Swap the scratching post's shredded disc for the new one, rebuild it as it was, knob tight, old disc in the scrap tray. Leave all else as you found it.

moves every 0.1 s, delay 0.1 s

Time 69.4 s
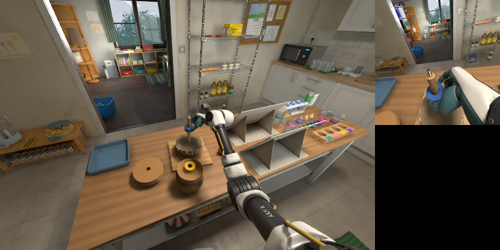C537 R501617404430571495493500600030t514516624i515576625m507545564r490541557l478541552e545613305 E480536

R500454498r500501499l500501499
R499454498
R499455498
R499458499
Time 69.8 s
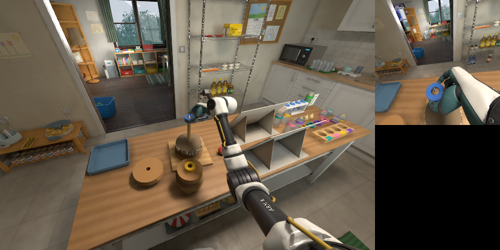C537 R501600404429571495493500600030t515516624i515576625m507545563r490542556l478542551e545607310 E480536

R500465498
R499478498
R499489498
R499497499
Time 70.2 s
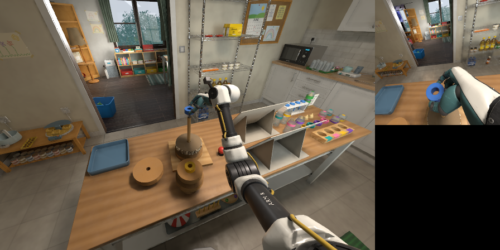C537 R501589404430571495493500600030t515516624i515576625m507545563r490542556l478542551e544601314 E480536

hold
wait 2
R489497503500498500500
R476497508500495500500
R459497509500491500500
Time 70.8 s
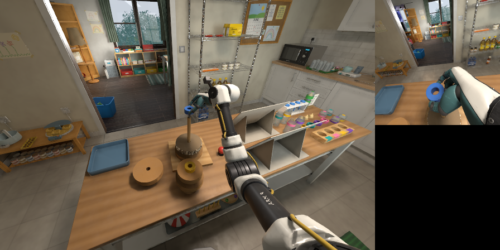C537 R500589404429571495493500600030t514516624i515576625m507545563r490542556l478542551e543601315 E480536

R449500504500489500500
R445506493500487500500
R447513482500487500500
R454521472500486500500
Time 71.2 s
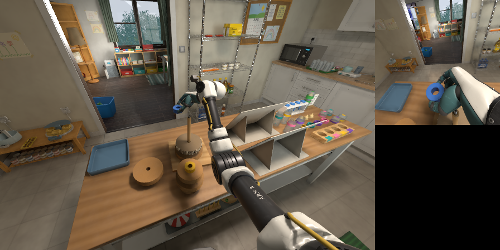C537 R483590406431570485479500598030t515516624i515576625m507545563r490542556l478542551e530595318 E480536

R461527466500485500500
R468533463500484500500
R472536463500483500500
R474539464500483500500
